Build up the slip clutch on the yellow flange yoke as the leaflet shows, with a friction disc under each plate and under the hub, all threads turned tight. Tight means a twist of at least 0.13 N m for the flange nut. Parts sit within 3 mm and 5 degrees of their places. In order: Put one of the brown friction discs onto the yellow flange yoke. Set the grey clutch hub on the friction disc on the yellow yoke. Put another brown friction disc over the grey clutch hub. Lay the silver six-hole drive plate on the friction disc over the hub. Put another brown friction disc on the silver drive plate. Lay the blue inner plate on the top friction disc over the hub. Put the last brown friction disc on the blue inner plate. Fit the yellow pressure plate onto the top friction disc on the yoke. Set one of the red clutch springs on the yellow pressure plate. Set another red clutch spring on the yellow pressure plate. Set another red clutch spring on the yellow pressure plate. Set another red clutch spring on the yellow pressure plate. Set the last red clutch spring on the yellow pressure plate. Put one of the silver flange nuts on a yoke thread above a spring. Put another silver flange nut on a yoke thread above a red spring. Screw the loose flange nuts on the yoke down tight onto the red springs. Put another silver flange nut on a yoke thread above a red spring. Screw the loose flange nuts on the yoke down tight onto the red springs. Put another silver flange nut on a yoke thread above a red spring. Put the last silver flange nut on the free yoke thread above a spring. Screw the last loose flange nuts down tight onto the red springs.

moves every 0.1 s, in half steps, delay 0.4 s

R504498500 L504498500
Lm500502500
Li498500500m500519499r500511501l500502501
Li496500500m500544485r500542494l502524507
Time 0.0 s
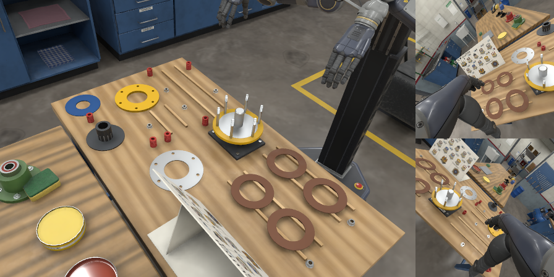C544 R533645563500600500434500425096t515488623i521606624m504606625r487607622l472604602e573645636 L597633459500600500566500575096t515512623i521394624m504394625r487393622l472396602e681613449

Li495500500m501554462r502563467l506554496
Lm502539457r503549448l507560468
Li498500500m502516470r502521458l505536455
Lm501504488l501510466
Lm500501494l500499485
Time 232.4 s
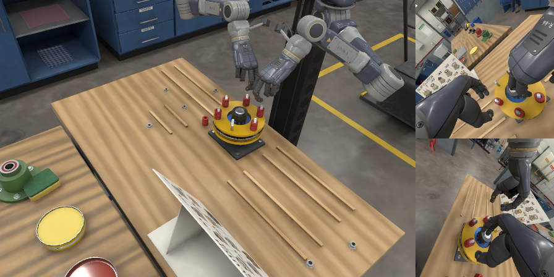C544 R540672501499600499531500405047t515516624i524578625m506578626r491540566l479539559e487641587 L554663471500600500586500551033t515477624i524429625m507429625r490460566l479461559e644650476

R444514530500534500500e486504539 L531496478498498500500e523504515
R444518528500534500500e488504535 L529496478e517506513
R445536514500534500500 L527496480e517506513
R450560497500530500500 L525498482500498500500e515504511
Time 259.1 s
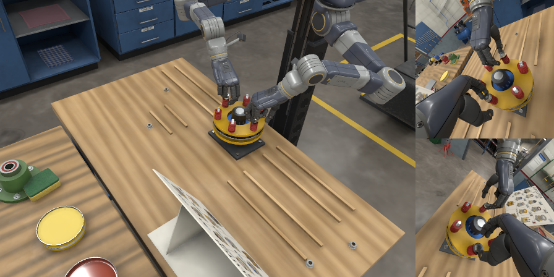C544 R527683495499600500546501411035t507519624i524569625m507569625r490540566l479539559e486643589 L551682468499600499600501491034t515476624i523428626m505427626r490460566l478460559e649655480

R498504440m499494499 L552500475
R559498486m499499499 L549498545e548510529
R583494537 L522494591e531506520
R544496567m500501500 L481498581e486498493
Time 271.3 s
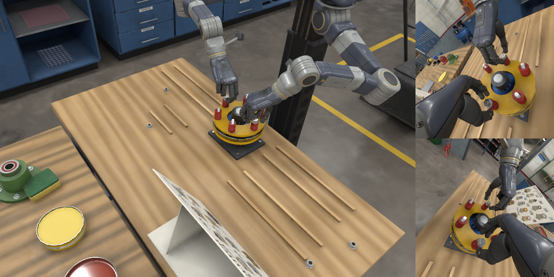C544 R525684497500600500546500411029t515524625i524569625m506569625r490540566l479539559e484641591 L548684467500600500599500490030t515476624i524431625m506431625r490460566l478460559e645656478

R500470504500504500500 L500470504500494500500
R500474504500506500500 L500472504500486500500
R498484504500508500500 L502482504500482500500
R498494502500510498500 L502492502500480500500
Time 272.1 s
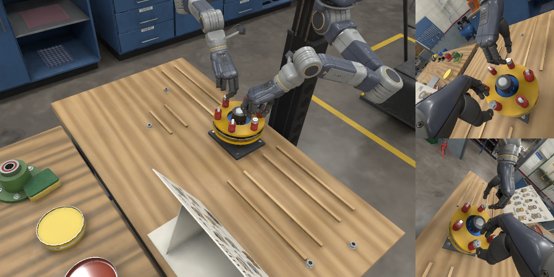C544 R524678497500600500543500410029t515524625i524569625m506569625r490540566l479539559e484638591 L548678467500600500600500497030t515476624i524431625m506431625r490460566l478460559e645653477

R500498502500510500500e500492498 L500498502498478500500
R502498504500508500500e500490498 L500498502500480500500
R502500504500506500500e500490498 L500500504500484500500
R500500502500506500500e500498500 L500500504500488500500
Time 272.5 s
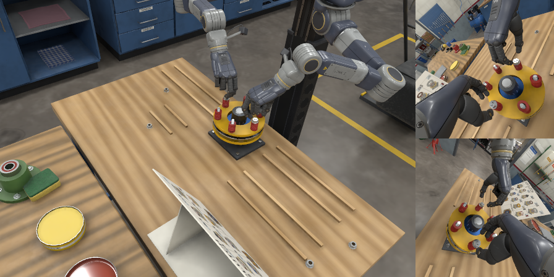C544 R524678497500600500535500406029t515524625i524569625m506569625r490540566l479539559e483637592 L548678467500600501599500515030t515476624i524431625m506431625r490460566l478460559e647651477

hold
R500498504
hold
hold
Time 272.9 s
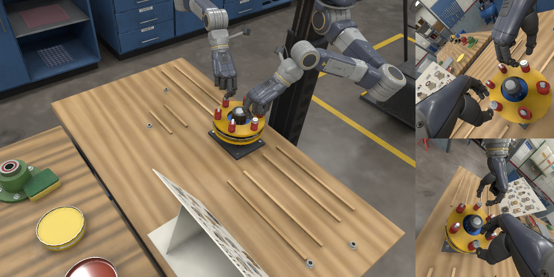C544 R524678497500600500529500404029t515524625i524569625m506569625r490540566l479539559e483635592 L548678467500600500595500530030t515476624i524431625m506431625r490460566l478460559e647651477

L502498502
hold
hold
R500498504
hold
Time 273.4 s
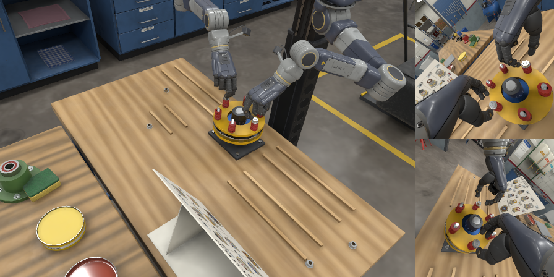C544 R524678497500600500527500404029t515524625i524569625m506569625r490540566l479539559e483636592 L548678467500600500595500532030t515476624i524431625m506431625r490460566l478460559e647651477

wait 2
Lt500501500i500498500m500501500
Lt500508501i499489502m499508496
Lt500521502i497476502m499521478
Lt500530499i494473499m500522463
Lt500527497i493477496m500513461
Lm501505474
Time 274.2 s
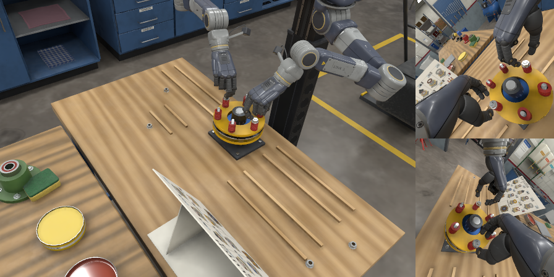C544 R524678497500600500527500404029t515524625i524569625m506569625r490540566l479539559e483636592 L548678466500600500595500532031t515477624i524430626m506432625r490460566l478460559e647651477

Lm501501489
Lm501501495
hold
hold
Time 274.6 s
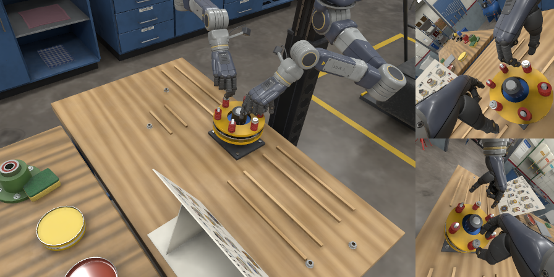C544 R524678497500600500527500404029t515524625i524569625m506569625r490540566l479539559e483636592 L548678466500600500595500532067t515508624i517398625m505455582r490460566l478460559e647651477

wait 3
Rt500497500i500504501m500498499
Rt500488502i498515503m499486489
Rt500475501i495525501m499476471
Rt500470498i495528498m500480460
Rt500476497i494521496m501490465
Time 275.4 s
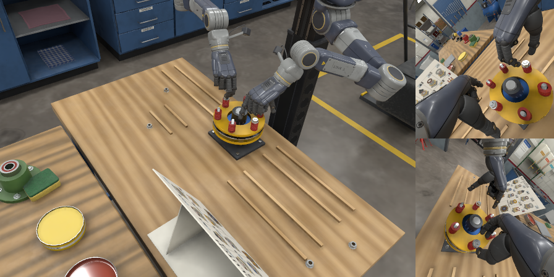C544 R524678497500600500527500404029t515524625i524569625m506569625r490540566l479539559e483636592 L548678466500600500595500532072t515512623i516395624m507457574r490460566l478460559e647651477

Rm501497483
Rm501499494
Rm500501496
Ri499501500
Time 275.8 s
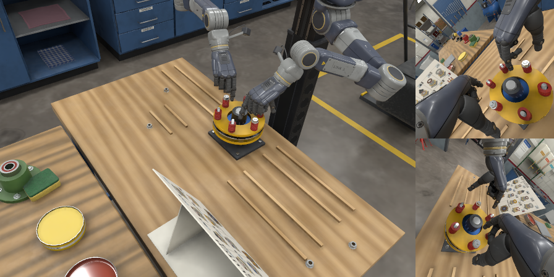C544 R524678497500600500527500404048t515506626i521590627m505548603r490540566l479539559e483636592 L548678466500600500595500532072t515512623i516395624m507457574r490460566l478460559e647651477

hold
hold
hold
Rt500511502i500489502 Lt500490501i499511501
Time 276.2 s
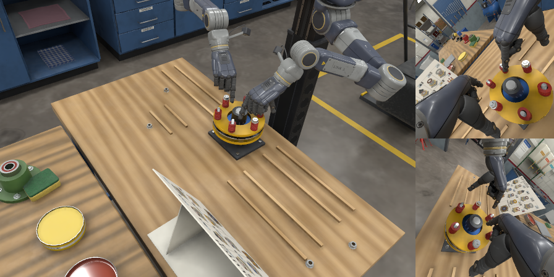C544 R524678497500600500527500404070t515488623i516605624m506543577r490540566l479539559e483636592 L548678466500600500595500532072t515512623i516395624m507457574r490460566l478460559e647651477

Rt500517502i500482502 Lt500484501i499517501
Rt500515501i500485501 Lt500485501i500515501
Rt500511500i500489500 Lt500488500i500513500
Rt500511500i500489500 Lt500487500i500513500
Rt500513500i500489500 Lt500487500i500512500
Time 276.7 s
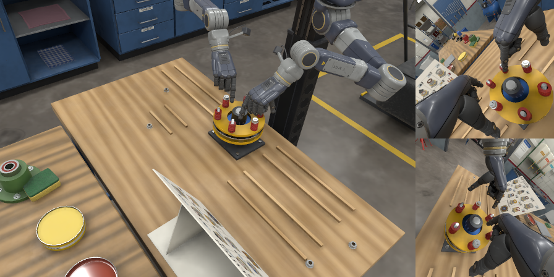C544 R524678497500600500527500404067t515490623i515602624m506544574r490540566l479539559e483636592 L548678466500600500595500532067t515509624i515398625m507457574r490460566l478460559e647651477

Rt500511500i500489500 Lt500489500i500512500
Rt500509500i500495500 Lt500491500i500505500
Rt500507500i500494500 Lt500496500i500502500
Rt500503500i500495500 Lt501491498i502512497m500500499r500500499l501500499
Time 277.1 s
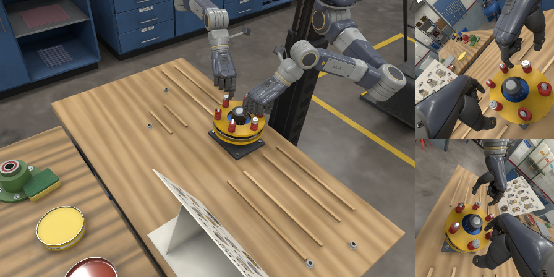C544 R524678497500600500527500404042t515507625i515585626m506544574r490540566l479539559e483636592 L548678466500600500595500532041t515493624i515417625m507457574r490460566l478460559e647651477

Rt500501499i500497499 Lt500497500i500502500m499500500r500500501l501500501
Rt501509498i501490498m500500499r500500499l500500499 Lt501491498i501508498m500500499r500500499l501500500
Rt500502500i500498500m500499500r500500501l500500501 Lt500503501i499496501m500499500r500499500
Rt500506499i500494499m500500499r500500499l500500499 Lt499502501m500500501
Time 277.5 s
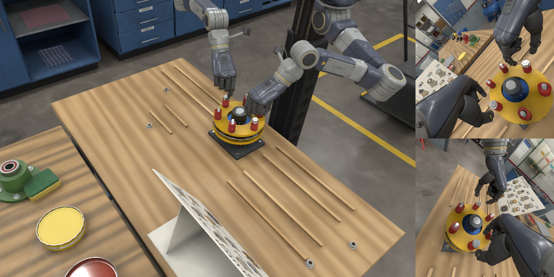C544 R524678497500600500527500404022t515521625i515573626m506544574r490540566l479539559e483636592 L548678466500600500595500532021t515479624i515428625m507457574r490460566l478460559e647651477

Rt499497501i499504501m500500501r500500501l500500501 Lt499504501m500500501r500500501l500500501
hold
hold
hold
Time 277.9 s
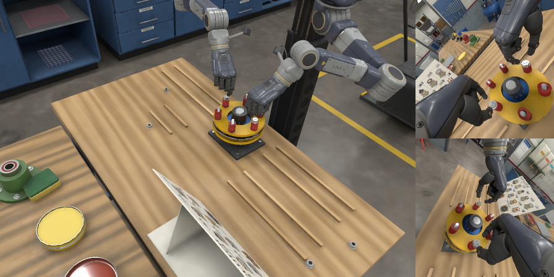C544 R524678497500600500527500404013t516527624i516566624m506544574r490540565l479539559e483636592 L548678466500600500595500532011t516472623i516436624m506457574r490460566l479461559e647651477

hold
hold
hold
hold
hold
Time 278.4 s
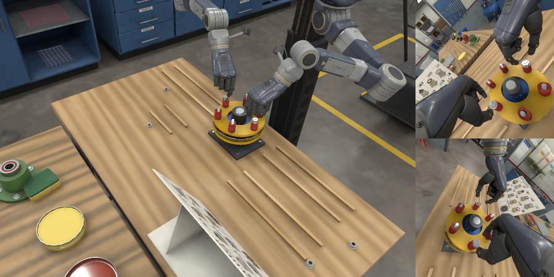C544 R524678497500600500527500404016t515525625i515569626m506543575r490540566l479539560e483636592 L548678466500600500595500532017t515476624i515431625m507457574r490460566l479461560e647651477

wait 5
R500502504 L500500504
R500508504 L500506504
R500514504 L500514504
R500520504 L500520502
R500522504 L500520502
R500520502 L500518502
R502514502 L500514504
R502506504 L500508504
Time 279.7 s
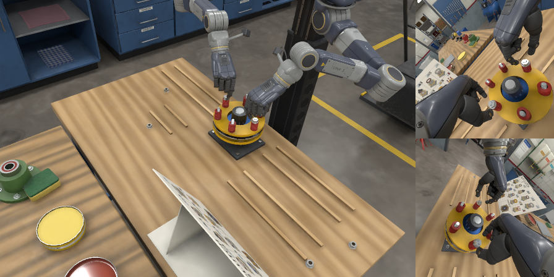C544 R524680497501600500527500404016t515525625i515569626m506543575r490540566l479539560e483637593 L548680467500600500595500532017t515476624i515431625m507457574r490460566l479461560e647652478

hold
hold
R500498502
hold
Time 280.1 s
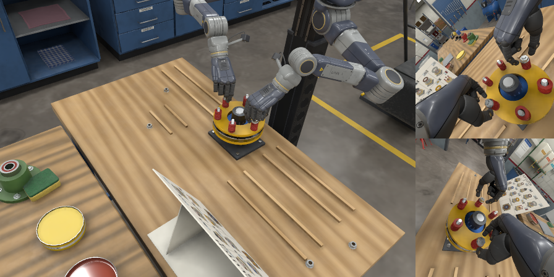C544 R524684497501600500527500404016t515525625i515569626m506543575r490540566l479539560e483639593 L548684466500600500595500532017t515476624i515431625m507457574r490460566l479460560e647655479

Rt500507500i500494500 Lt500495500i500504500
hold
Rt500506500i500494500 Lt500495500i500504500
Rt500505500i500494500 Lt500495500i500504500
Rt500500499i500494500 Li500504500
Rt501508497i501491497m500500499r500500499l500500499 Lt500496500i500504500
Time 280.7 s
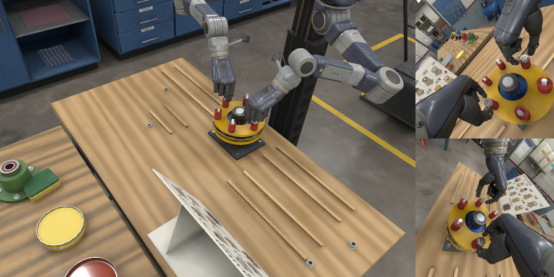C544 R524685497500600500527500404012t515528625i515566626m506543575r490540566l479539560e483639593 L548685467500600500595500532014t515473624i515433625m507457574r490460566l479461560e647655479

Rm500500498r500500498l500500498 Lt500498499i500502499
Rt501510498i501492497m500500497 Lt501493498i501506498m500500498r500500498l500500499
Rt501510498i501491498r500500498l500501498 Lt501492498i501507498m500500497r500500497l500500498
Rt501511497i502490497m500500498 Ll500500498
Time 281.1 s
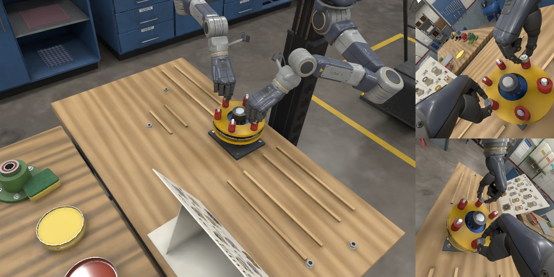C544 R524684497501600500527500404006t515531624i515561626m506543575r490540566l479539560e483639593 L548684467500600500595500532007t515469625i515437625m507457574r490460566l479461560e647655479

Rt501512497i502489497m500500498r499501498 Lt500492498i501507498m500500497r500500498l500500498
Rt501513497i502487496l501500499 Lt500491498i501509498m500500497r500499498l500500498
Rt501514496i502486495 Lt501489497m500500497r500500497l501500498
Lt501488497i502511497m500500497r500500497l501499498
Rt502516495i503484495m500500499r500500499l500500499 Lt501486496i502513496m500500497r500499498l500499498
Rt502517494i503483494m500500498 Lt501485495i502514495r500499498l500499498
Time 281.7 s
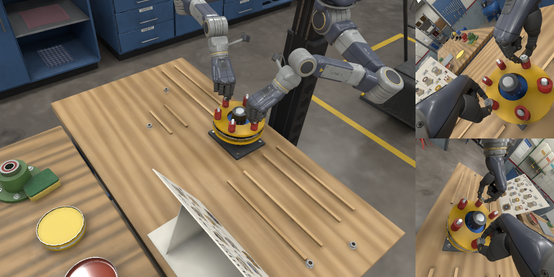C544 R524684497500600500527500404004t515533624i516560626m506544571r490540563l478540557e483639593 L548684466500600500595500532005t515467624i515439625m507456572r490460564l479460558e647655479

Rt502518494r500500498l500500499 Lt502484495i503515495m500500498r500499498
Rt502519493i503481492 Lt502483494i503516494m500499498l500500498
Lt502482494i503517494r500499498
Rt502521492i503479491m500500499l501500499 Lt502481493i502518493
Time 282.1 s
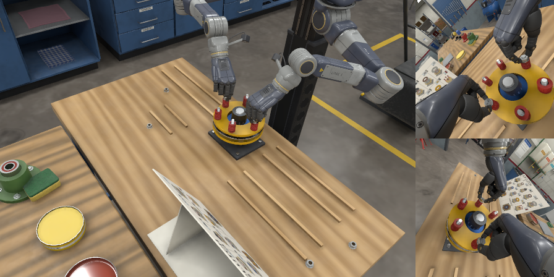C544 R524684497500600500527500404003t515533625i516560626m506544570r490541562l479540556e483639593 L548684467500600500595500532004t515467624i516440625m507456567r490459560l479459554e647655479

Rt503522491r500501499 Lt502480493i503519493
Rt502523491i503478491m500500499l500501499 Lt502479492
Rt503524490i504477490m500500499 Lt502480493i503518493m500500499l500499500
Rt503525490i504476490r500500499 Lt503477491i504522491r499499499l500499499
Rt503526490i504475489m500500499 Li504522491
Rt504527489i500473487l501500499 Lt503476490m500500499
Rt505528488i501473487m500500499 Lt505474489i493518491
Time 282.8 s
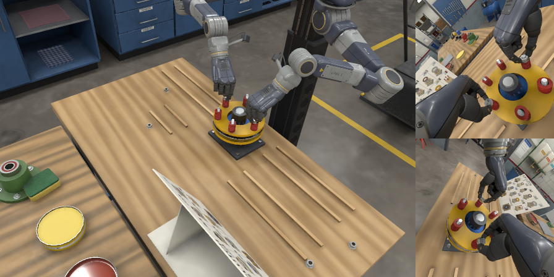C544 R524684497500600500527500404003t515534624i516560625m506544567r490542560l478541554e483639593 L548684466500600500595500533004t515466624i516440625m507455565r490458557l478459552e648655479

Rt507529488i504472487r500501499 L500498500i492519490
Rt508530487i505471486 Lt506474489i497524488
Rt508531486i505470485m500500499l500500499 Li503527486m500500501
Ri505469484r500500499 Lt503472488r500500501l501500501
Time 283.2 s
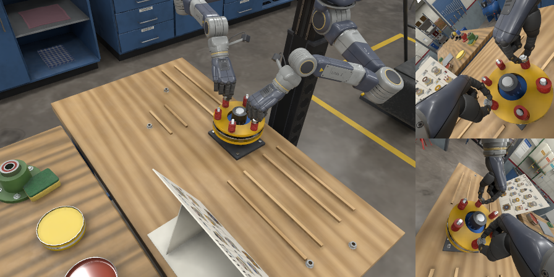C544 R524684497501600500527500404002t512534624i516559625m506544566r490541559l479541554e483639593 L548684467500600500595500532000t513465624i527445625m507455563r490457557l478458551e648655479

Rt508532484i505468483 Lt503471487i502528485
Rt509533484i506467483m500501499 Lt503470486i503529484
Rt509534483i506466482r500501499
Lt503468485i504531482r500500499
Rt509536481i507465480m500500499l500501499
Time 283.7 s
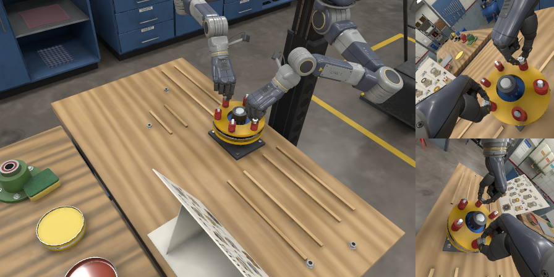C544 R524684497501600499528499404002t513535624i516560626m506544565r490542558l478541553e483640593 L547684468499600501595500532001t514465624i519443625m507455564r490457557l478458552e647655479

Ri507464480 Lt503466484i505533481l500500499
Rt510538480i508463479m500500499r499500499 Lt503465483i505534480m500500499
Lt502465482i505534479
Lt502464481i505535477
hold
R498500502500504502500 L505500488498502498500
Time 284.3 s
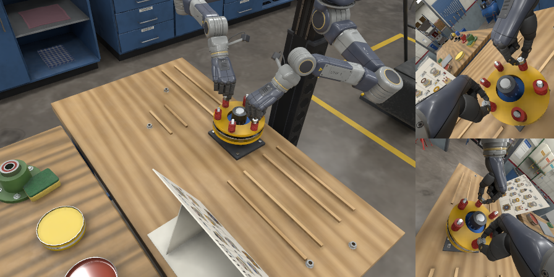C544 R524684497501600499528499404002t513535624i516560625m506545564r490543557l478542552e483640593 L547684468499600501595500531001t512465624i518443625m507455564r490457557l478458552e647655479

R500500502500518502500 L505500488498514498500
R500500502502530500500e498482498 L505500486498526498500t501464482i505535478r500499499
R500500502502532500500 L505500486498530500500e500490496
R502500502500534500500 L505500484498532500500t499464482
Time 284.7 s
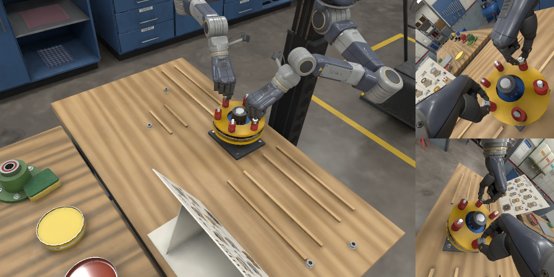C544 R524684497501600499528499404002t513535624i516560625m506545563r489543556l478542551e483640593 L547684468499600501595500532001t512465624i518443625m507455563r490457557l478458551e647655479

R502500502500534500500 L503500484498532498500
R502500500502534500500 L503500484496532498500t497464481
R502500500502534502500t513538480m500500499 L501500482496532500500t496464481i505536477
R504500500502534502500 L501500482498532500500
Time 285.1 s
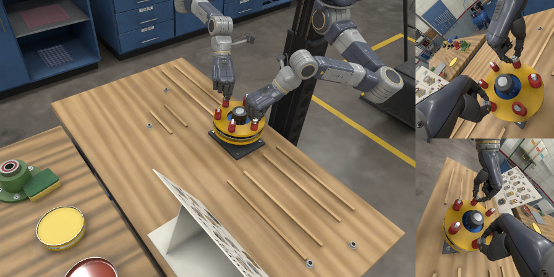C544 R524684497501600499511499401002t513535624i516560625m506545563r489543556l478542551e483637592 L547684468499600501599500515001t513465624i517443625m507455563r490457556l478458551e648655479

R504502500502534500500e509488481 L499500482498532500500t506462480i506533480
R502502500500534500500 L499500482498532500500
R502502500502534500500 L499500482498532500500
R502500500502534500500t515538479 L497500484498530500500e479488485
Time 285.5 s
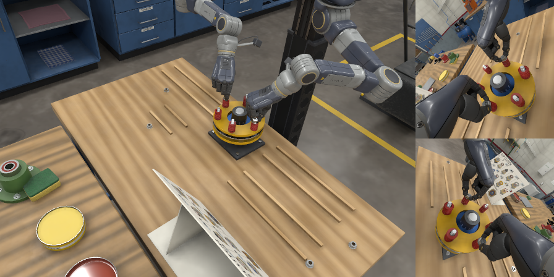C544 R525684497500600499486499401002t511535624i516560625m506545563r489543556l478542551e484636589 L548684468500600501599500490001t514465624i518443625m507455563r490457556l478458551e645655478

R502502500502534500500 L497500484496530502500
R502502500502530500500 L497498484496526502500
R502500500502518500500 L497498486498514500500
Rt517538479i508465480
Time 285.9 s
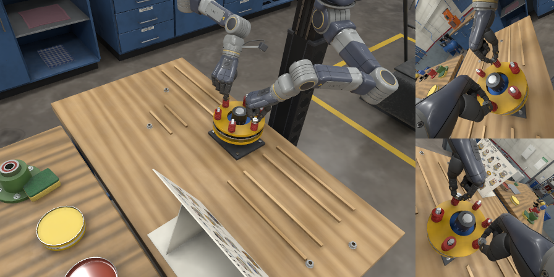C544 R525684497500600499462499408002t510535624i516560625m507545563r489543556l478542551e487634585 L548684468501600501594500465000t520464624i517443625m507455563r490457556l478458551e641654476

hold
hold
Rt512527489i505476489 L497498486498498502500
Rt502507498i501494498
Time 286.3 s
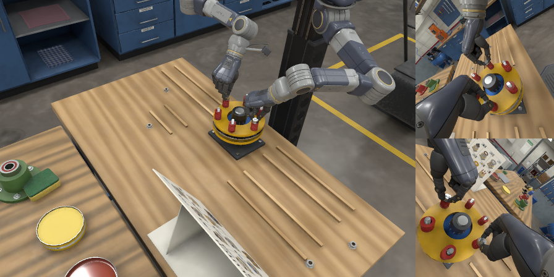C544 R525684497500600499445499417001t510535624i516559625m507545562r489543556l478542551e490634581 L547684468501600501586500448000t524461623i516443624m507455563r490457556l478458551e638653474

Rt499499500i500501500
Rt500498500i500502500
Rt501497500i500502500
R500502500t501494500i500503500m500500501r500500501l500500501
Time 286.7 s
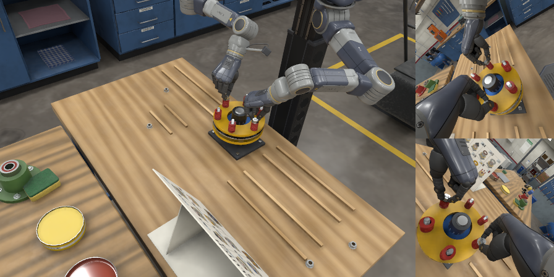C544 R525684497500600500444500417002t512535624i516559625m507545562r489543556l478542551e490634581 L547684468501600501585500448000t525461623i516443624m507455563r490457556l478458551e637653474

Rt503491500i500509499m500499505r500500502l501498503
Rt503493500i500509499m500499504r500498506l500499503
Rt503497500i500505500m500498508r500499503l501498505
Ri499500500m500500506r501497504l500500503
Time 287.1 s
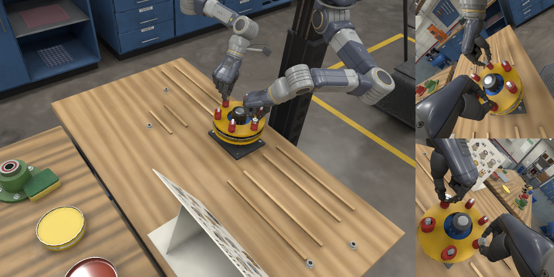C544 R525684497500600500444500417007t511532624i515563626m507545562r489543556l478542551e490634580 L547684468501600501585500448000t525461623i516443624m507455563r490457556l478458551e637653474

Ri500498500m500500506r501498503l500500503
Ri500498500m500500502r500499503l500500502
Rm500500502r500501503l501499502
Rl501499502
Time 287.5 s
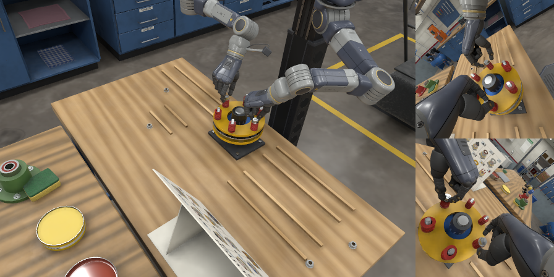C544 R525684497500600500444500417018t514524624i515572625m507543568r490541561l478540555e490634580 L547684468501600501585500448000t525461623i516443624m507455563r490457556l478458551e637653474

Lt493467482
hold
hold
hold
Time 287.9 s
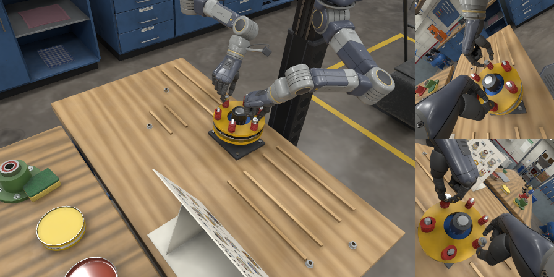C544 R525684497500600500444500417017t515524624i515570625m507543573r490540565l478539559e490634580 L547684468501600501585500448000t526461623i516443624m507455563r490457556l478458551e637653474

hold
R500502498
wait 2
R500500498 Li507534479
hold
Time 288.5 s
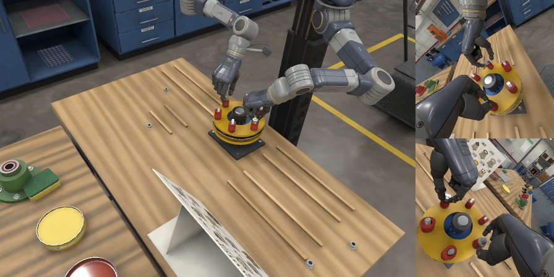C544 R525684497500600500444500417017t515524624i515570625m507543574r490540566l479539560e490634580 L547684468501600501585500448000t526461623i516443624m507455563r490457556l478458551e637653474

hold
hold
hold
hold
hold
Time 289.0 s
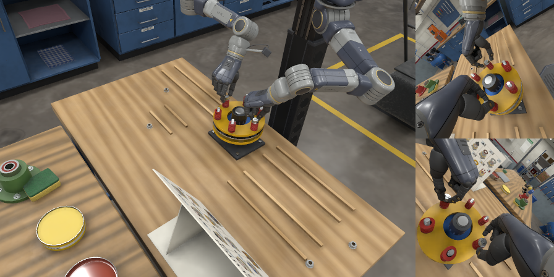C544 R525685496500600500444500417017t515524624i515570625m507543574r490540566l479539560e490634580 L547684468501600501585500448000t526461623i517443624m507455563r490457556l478458551e637653474

hold
Lt492468482
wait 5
L500500500500500500500
Lt491468482
hold
hold
L500500502500500500500
hold
Lt499475484i506528482
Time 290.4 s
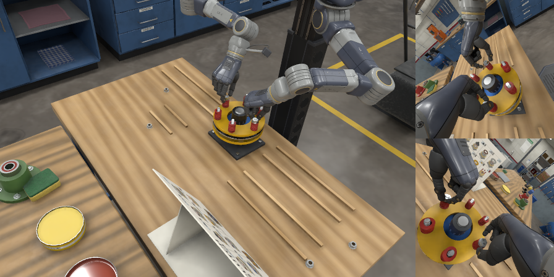C544 R525685496500600500444500417017t515524624i515570625m507543574r490540566l479539560e490634580 L548684468501600502585500447000t523461623i517444624m507455563r490457556l478458551e637653474

L500498494t499477486i506527483
Lt499477485i506528482
Lt499479486i506527483
Lt497488492i503519490m500500502r500501501l501501501
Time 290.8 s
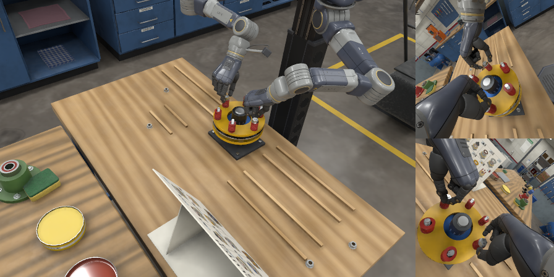C544 R525685496500600500444500417017t515524624i515570625m507543574r490540566l479539560e490634580 L548685469502600502585500447000t522453620i517447623m507455563r490457556l478458551e637653474

Lt494508501i499499500m500501505r500503506l501501504
Lt493524504i497482504m499501509r500501506l500501505
Lt493526504i496480504m499500506r500501504l500501504
Lt491527505m500500502r500500502
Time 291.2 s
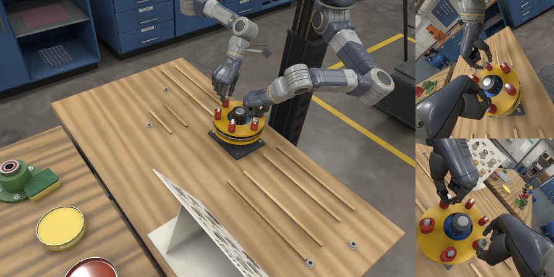C544 R525685496500600500444500417017t515524624i515570625m507543574r490540566l479539560e490634580 L547685469502600502585500447000t523452619i517447623m507455563r490457556l478458551e637653474

Lt493516502m500500502r500500502l500500502
Lt498502501m500500502r500500502l500500502
Lt501496501m500500502r500500502
Lt501495500m500500502
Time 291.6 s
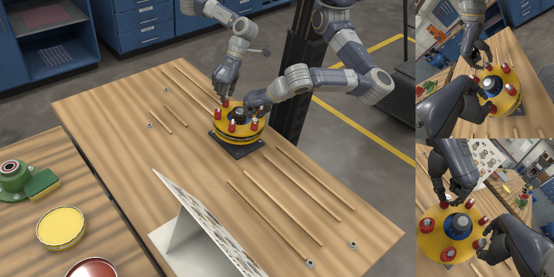C544 R525685496500600500444500417017t515524624i515570625m507543574r490540566l479539560e490634580 L547684469501600502585500447009t520469622i515433627m506456571r490459562l478460556e637653474

Lt501497500r500501501l501500501
R498498504 L502498498498498502500t500498500r500501501
R496496506 L501496492496498502500l501501501
R496496506 L502496494
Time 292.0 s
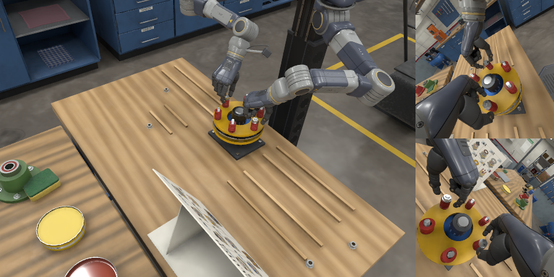C544 R525685496500600500444500417017t515524624i515570625m507543574r490540566l479539560e490634580 L548685468501600502585500447024t515480624i514427627m506456573r490459564l478460558e638653474

L500498500498498500500t500499500
hold
hold
hold
